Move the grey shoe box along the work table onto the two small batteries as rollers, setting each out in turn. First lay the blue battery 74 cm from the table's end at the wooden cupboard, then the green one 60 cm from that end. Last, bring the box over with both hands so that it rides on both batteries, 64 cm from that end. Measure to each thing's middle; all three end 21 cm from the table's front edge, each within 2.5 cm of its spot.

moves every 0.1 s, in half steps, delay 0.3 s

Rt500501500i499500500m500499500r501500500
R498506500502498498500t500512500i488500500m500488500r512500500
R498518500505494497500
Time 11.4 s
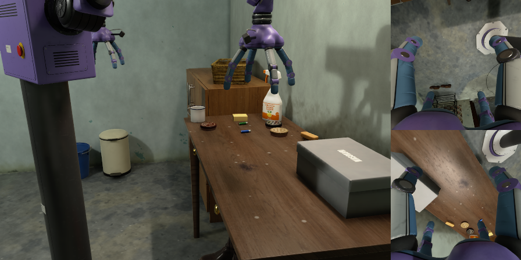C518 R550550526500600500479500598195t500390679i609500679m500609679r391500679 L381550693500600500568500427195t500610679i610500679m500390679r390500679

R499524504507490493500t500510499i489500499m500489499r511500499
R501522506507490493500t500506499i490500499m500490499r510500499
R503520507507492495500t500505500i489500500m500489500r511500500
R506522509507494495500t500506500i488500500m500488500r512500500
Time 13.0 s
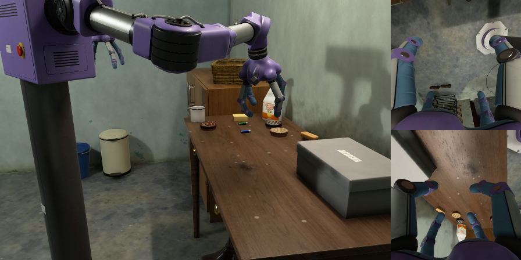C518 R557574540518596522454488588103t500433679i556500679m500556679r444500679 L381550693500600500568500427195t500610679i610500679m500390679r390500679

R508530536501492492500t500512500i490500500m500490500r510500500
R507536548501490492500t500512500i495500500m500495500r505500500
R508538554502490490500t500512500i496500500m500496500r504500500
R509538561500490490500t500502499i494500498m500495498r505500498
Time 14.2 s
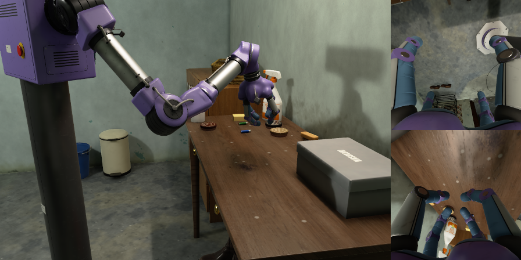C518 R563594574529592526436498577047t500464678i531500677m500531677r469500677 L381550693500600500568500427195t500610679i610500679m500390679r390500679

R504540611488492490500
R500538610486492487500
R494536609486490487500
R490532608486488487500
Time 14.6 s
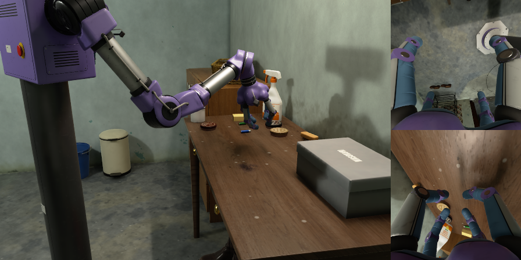C518 R565603596532592521431508572054t500463679i536500679m500536679r464500679 L381550693500600500568500427195t500610679i610500679m500390679r390500679

R487528601488488488500
R485524591488488488500
R484520576490490488500
R484518566492490488500
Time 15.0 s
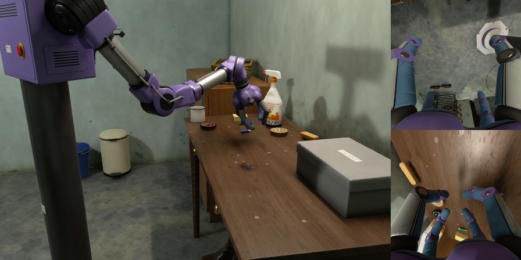C518 R563610619537592515426520565054t500463679i536500679m500536679r463500679 L381550693500600500568500427195t500610679i610500679m500390679r390500679

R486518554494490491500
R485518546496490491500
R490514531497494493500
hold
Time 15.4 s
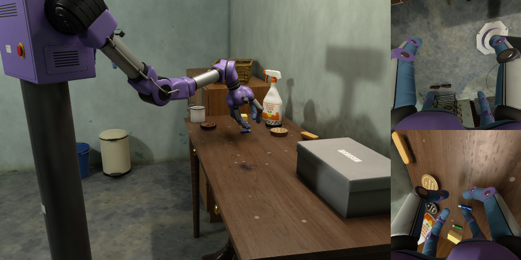C518 R560614634543590511423530557054t500463679i536500679m500536679r463500679 L381550693500600500568500427195t500610679i610500679m500390679r390500679

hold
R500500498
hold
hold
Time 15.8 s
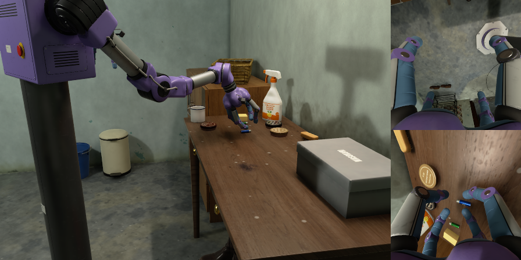C518 R559616640546588511423534554054t500463679i536500679m500537679r463500679 L381550693500600500568500427195t500610679i610500679m500390679r390500679

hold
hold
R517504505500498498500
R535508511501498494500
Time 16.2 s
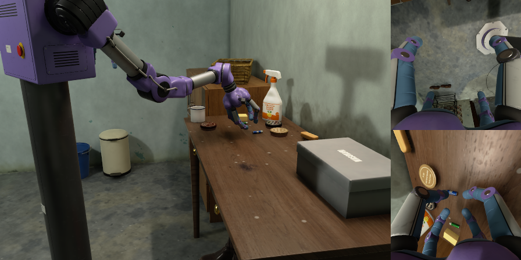C518 R558616639546588511423533554054t500463679i536500679m500537679r463500679 L381550693500600500568500427195t500610679i610500679m500390679r390500679

R547512511501496492500
R549514511504496491500
R547510511504496491500
R539506509503496493500
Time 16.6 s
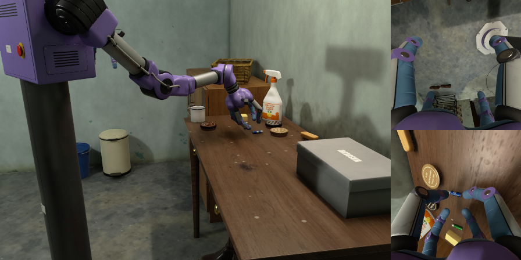C518 R563617641548587512423535553054t500463679i536500679m500537679r463500679 L381550693500600500568500427195t500610679i610500679m500390679r390500679

R529508507503498494500
R522514502501498494500
R512522500
R504526501t500506500i495500500m500495500r505500500
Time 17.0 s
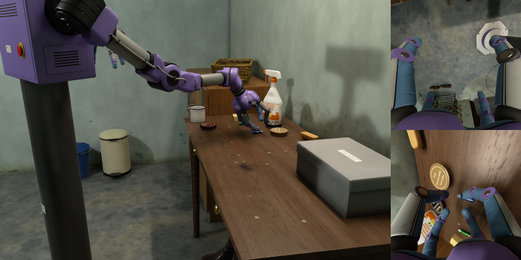C518 R572619643552584515423538552054t500463679i536500679m500537679r463500679 L381550693500600500568500427195t500610679i610500679m500390679r390500679

R494526499t500512500i489500500m500489500r511500500
R491522496t500512500i488500500m500488500r512500500
R488516498t500513500i488500500m500488500r512500500
R490514498i488500500m500488500r512500500
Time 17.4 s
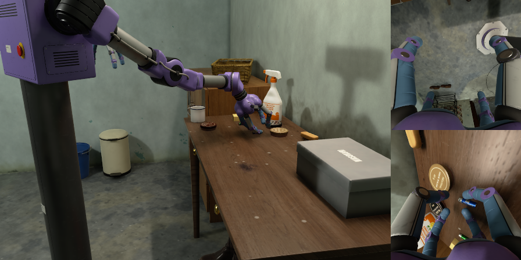C518 R574623643554583515424540551049t500466679i534500679m500535679r465500679 L381550693500600500568500427195t500610679i610500679m500390679r390500679

Rt500504498i496501498m501496498r505500498
R498508498t500506497i493502496m501493496r509500495
R500506498t500505497i494502496
Rm502494497
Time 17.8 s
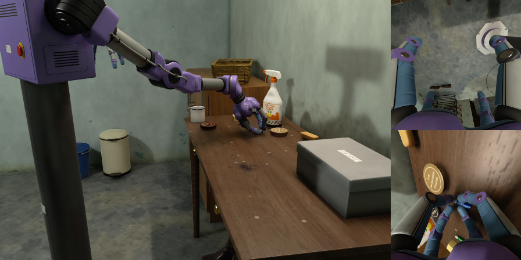C518 R572626643554583516424540551019t500481679i519498679m498519679r480500679 L381550693500600500568500427195t500610679i610500679m500390679r390500679

Rm503495498
R500498500
R500490500
R500478500
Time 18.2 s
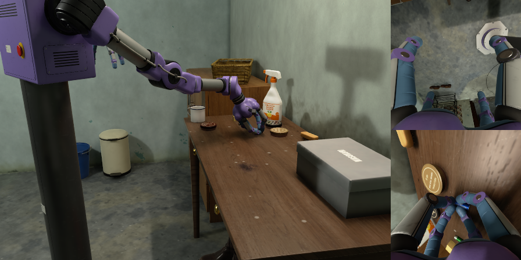C518 R572627643554583516424540551012t500486676i517497676m496517676r486500675 L381550693500600500568500427195t500610679i610500679m500390679r390500679

R500464500
R500462500
R500472500
R500490500
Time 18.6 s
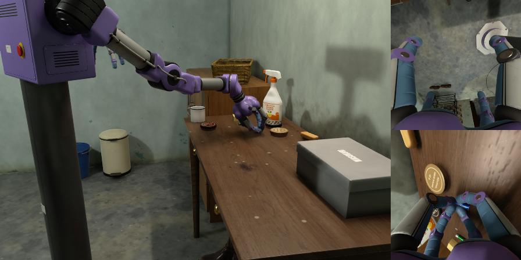C518 R572624643554583516424540551012t500486676i517497677m497517677r487500675 L381550693500600500568500427195t500610679i610500679m500390679r390500679

hold
hold
hold
hold
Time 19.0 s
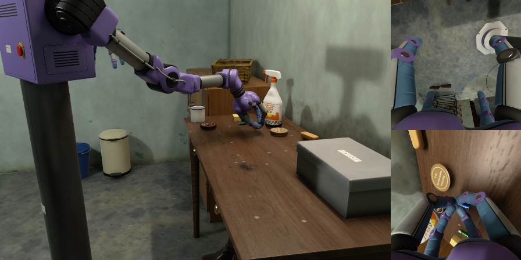C518 R572619643554583516424540551012t500486676i517497677m497517677r487500675 L381550693500600500568500427195t500610679i610500679m500390679r390500679

R501500496
R504502480500502500500
R508504459500504502500
R510506435500506502500
R512506417500508500500
R505504399502508500500
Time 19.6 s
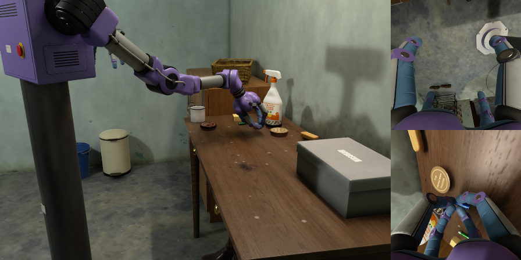C518 R573620640554583515424540552012t500486676i517497677m497517677r487500675 L381550694500600500568500427195t500610679i610500679m500390679r390500679

R500498390502506500500
R495492387500504498500
R490488390501502496500
R486486390503502496500
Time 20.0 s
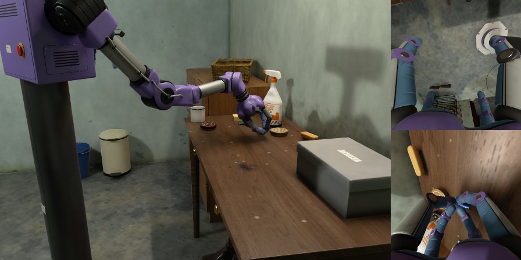C518 R574620622554583513427539556012t500486676i517497677m497517677r487500675 L381550694500600500568500427195t500610679i610500679m500390679r390500679

R486488388502502498500
R486494388502502498500
R486500388502504498500
R486506388
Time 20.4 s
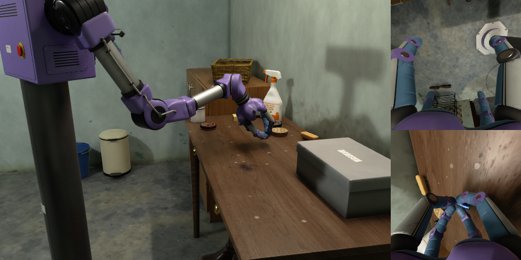C518 R572618598556582513429540558012t500486676i517497677m497517677r487500675 L381550693500600500568500427195t500610679i610500679m500390679r390500679

R486508390500504500500
R483512395498504502500
R480512403498504502500
R479512417497502504500
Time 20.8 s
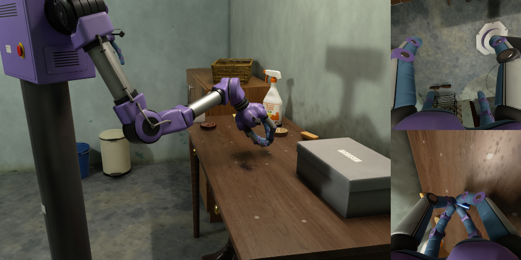C518 R569618575558581513430540560012t500486676i517497677m497517677r487500675 L381550693500600500568500427195t500610679i610500679m500390679r390500679

R479512429497502504500
R480512441497502504500
R481514452
R485516463497500504500
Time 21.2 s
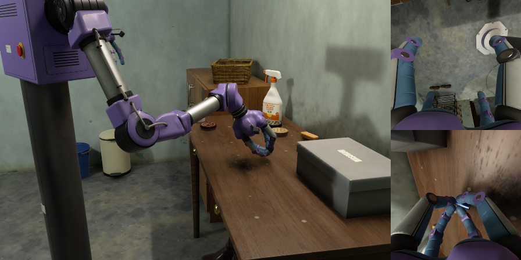C518 R564620556557581511431540561012t500486676i517497677m497517677r487500675 L381550693500600500568500427195t500610679i610500679m500390679r390500679

R487518471
R493520484
R497522493
R500518500
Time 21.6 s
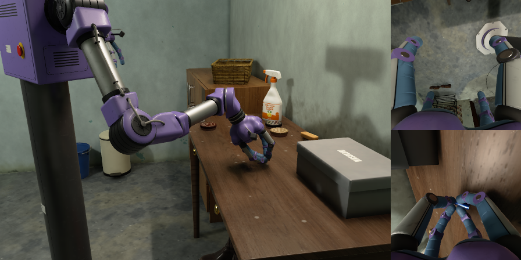C518 R561623547556583509431540560012t500486676i517497677m497517677r487500675 L381550693500600500568500427195t500610679i610500679m500390679r390500679

hold
R502502500t500497501i499503499m503499499r497500501
R504498501t500492502i505503501m503505501r492500503
R506494501t500489503i509503502m503508502r488500504
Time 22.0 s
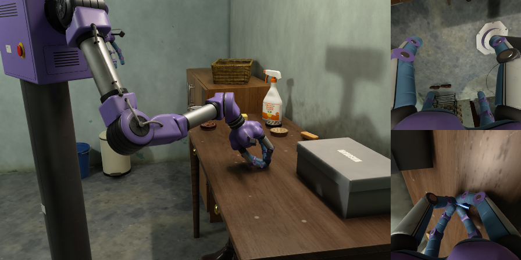C518 R560627545555583509431539560012t500486676i517497677m497517677r487500675 L381550693500600500568500427195t500610679i610500679m500390679r390500679

R508488500t500490502i509503502m503509502r489500503
R512486500t500484501i519502502m502519502r483500502
R512484502m501515501
R507490503i510500500m500509500
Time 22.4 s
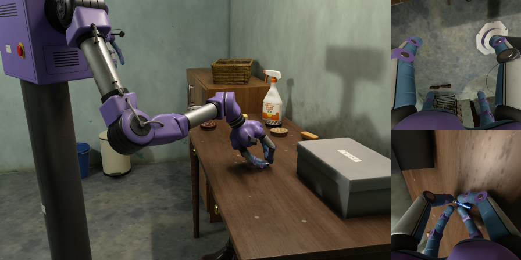C518 R561626545555583509431540560029t500476679i524499678m499524678r476500678 L381550693500600500568500427195t500610679i610500679m500390679r390500679

Ri502500500
hold
hold
R506484509501500496500
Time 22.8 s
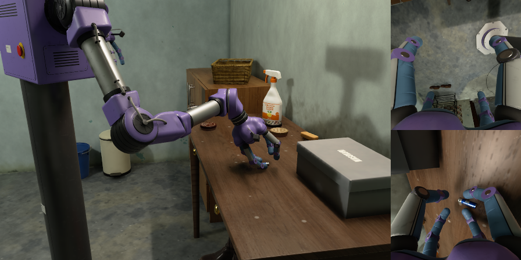C518 R563623546555583509431539560054t500463679i538500679m500537679r464500679 L381550693500600500568500427195t500610679i610500679m500390679r390500679

R516468523500498492500
R526456546501496486500
R531456563503494482500t500494500i506500500m500506500r494500500
R532456581504494478500t500482500i518500500m500518500r482500500
R529458593504492478500t500480500i520500500m500520500r479500500
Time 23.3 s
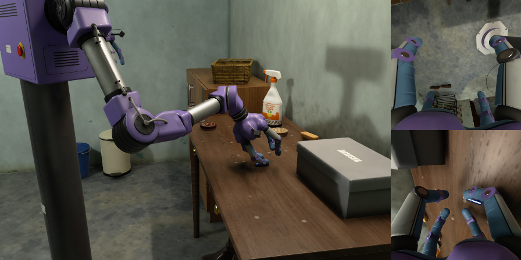C518 R565619549558581510432542560054t500463679i537500679m500537679r463500679 L381550693500600500568500427195t500610679i610500679m500390679r390500679

R523462604504492478500r484500500
R517468607504492480500t500498500i504500500m500504500r496500500
R508474609504492480500t500491500i511500500m500511500r490500500
R502480610503492482500t500479500i522500500m500522500r479500500
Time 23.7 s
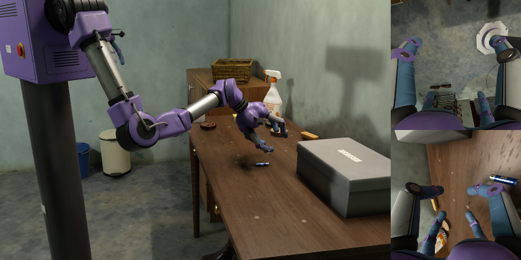C518 R572610566568571515435550557089t500445679i553500679m500553679r446500679 L381550693500600500568500427195t500610679i610500679m500390679r390500679

R495486611505492485500t500478500i522500500m500522500r478500500
R491490612505490487500m500515500
R489496612504490489500
R487500614506492489500
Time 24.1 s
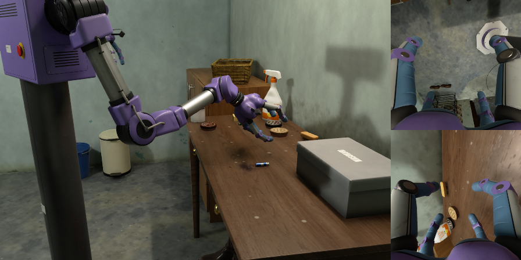C518 R574604589575562521438556555121t500429679i570500679m500570679r431500680 L381550693500600500568500427195t500610679i610500679m500390679r390500679

R485504613506492489500
R485508611506490489500i501500500
R487510612504490489500
R487512612504488489500
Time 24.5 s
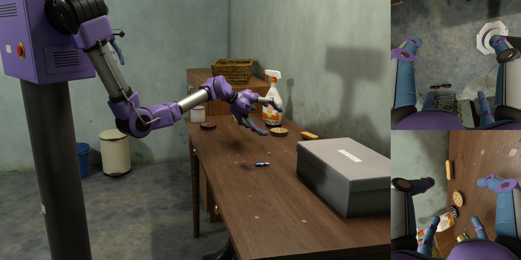C518 R572603613579555527440560553139t500421679i579500679m500579679r421500679 L381550693500600500568500427195t500610679i610500679m500390679r390500679

R485510611505486487500
R486508609505486485500
R486504609503484484500
R484502607501480486500
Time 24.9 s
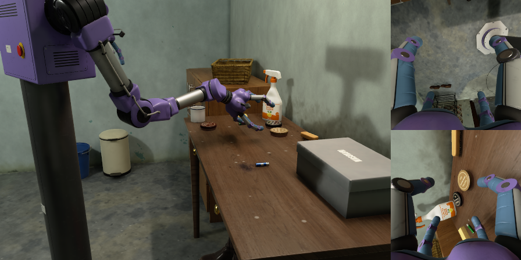C518 R569605636581548534441563550139t500421679i579500679m500579679r421500679 L381550694500600500568500427195t500610679i610500679m500390679r390500679

R482500596501478486500
R482500584500480488500
R482500572500482490500
R484500562500482492500
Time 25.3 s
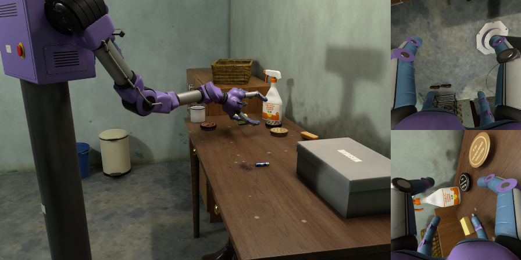C518 R566605659581539544443569544139t500421679i579500679m500579679r421500679 L381550693500600500568500427195t500610679i610500679m500390679r390500679

R484504552499482494500
R484508542499484496500
R489506524
hold
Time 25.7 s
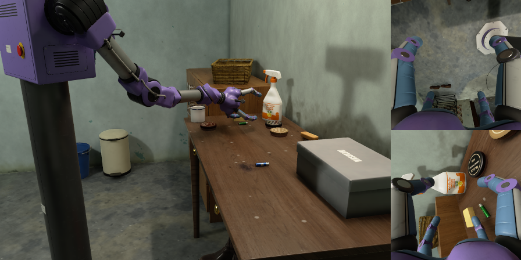C518 R562604674577533554443574536139t500421679i579500679m500579679r421500679 L381550693500600500568500427195t500610679i610500679m500390679r390500679

hold
hold
R502500500
R502502500
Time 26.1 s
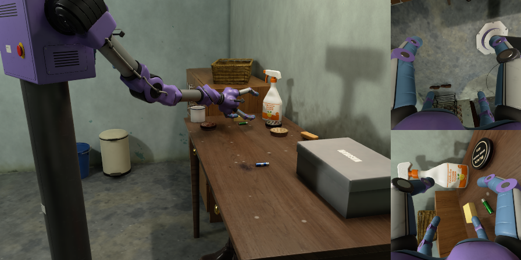C518 R560605679575532558442575533139t500421679i579500679m500579679r421500679 L381550693500600500568500427195t500610679i610500679m500390679r390500679

R500516500
R500532500
R500540500
R502536498500500498500
R513522496
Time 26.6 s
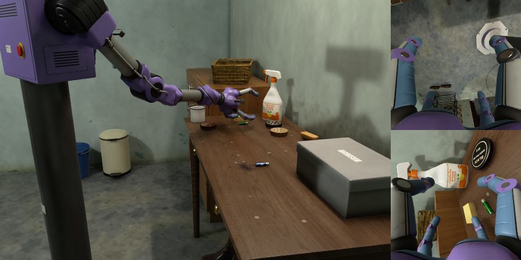C518 R561607679575532558442575533139t500421679i579500679m500579679r421500679 L381550693500600500568500427195t500610679i610500679m500390679r390500679

R526508491
R537500487498500502500
R537502485
R534500480
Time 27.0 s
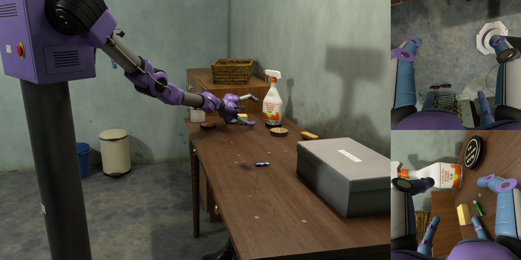C518 R561613678575531558443575533139t500421679i579500679m500579679r421500679 L381550693500600500568500427195t500610679i610500679m500390679r390500679

R529500473500502502500
R520502469
R514500470498502502500
R510500469
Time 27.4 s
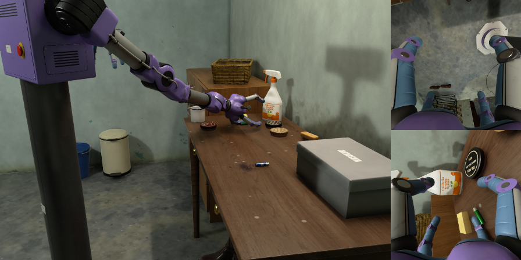C518 R569613675575532558442575532139t500421679i579500679m500579679r421500679 L381550694500600500568500427195t500610679i610500679m500390679r390500679

R509498473
R506500477
R506498481500500502500
R506500481
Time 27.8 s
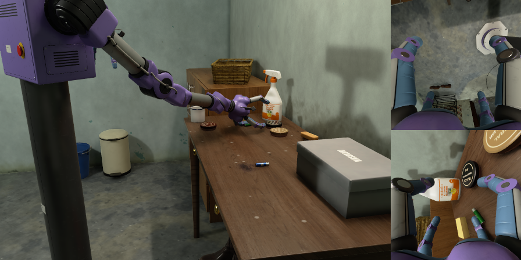C518 R573613669575534557442575532139t500421679i579500679m500579679r421500679 L381550693500600500568500427195t500610679i610500679m500390679r390500679

R507500483
hold
hold
hold
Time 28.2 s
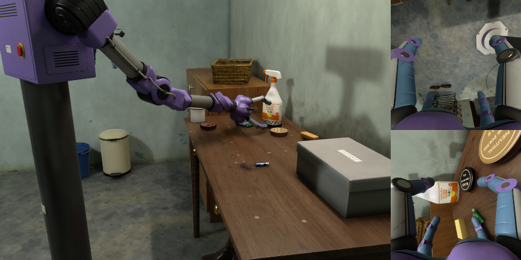C518 R574613664575535557441574532139t500421679i579500679m500579679r421500679 L381550693500600500568500427195t500610679i610500679m500390679r390500679

hold
hold
R498498500500502500500
R495490503
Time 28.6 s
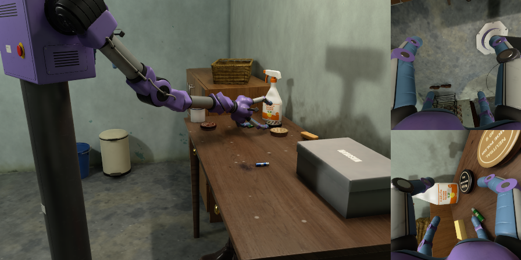C518 R574613663575535557441574532139t500421679i579500679m500579679r421500679 L381550693500600500568500427195t500610679i610500679m500390679r390500679

R492482509500502502500t500506500i495500500m500494500r505500500
R485480514499502508500t500512500i489500500m500488500r511500500
R479488516498502512500i488500500r511500500
R477496512495502515500t500511500i488500500m500488500r512500500
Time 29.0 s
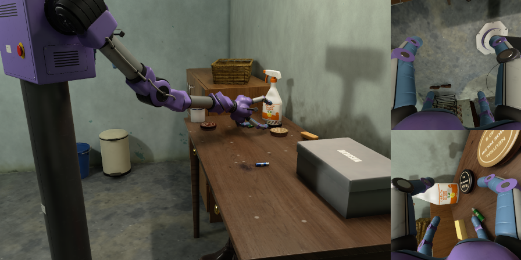C518 R574612663575535556441574532139t500421679i579500679m500579679r421500679 L381550693500600500568500427195t500610679i610500679m500390679r390500679

R483502505493500517500t500511500i488500500m500488500r512500500
R496504491490496519500t500512500i488500500m500488500r512500500
R506504479491494517500t500512500i488500500m500488500r512500500
R511504472493494515500t500512500i488500500m500487500r513500500
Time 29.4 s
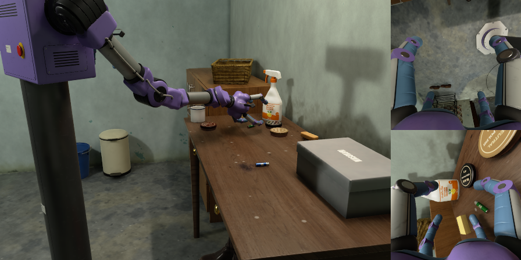C518 R570610666573541554436570532115t500433679i568500679m500568679r432500679 L381550693500600500568500427195t500610679i610500679m500390679r390500679

R507506475493494515500t500513500i487500500m500487500r513500500
R501504482493492515500t500513500i487500500m500487500r513500500
R496504489495492513500t500511500i487500500m500488500r512500500
R491508494498492512500t500507498i490500497m500490497r510500497
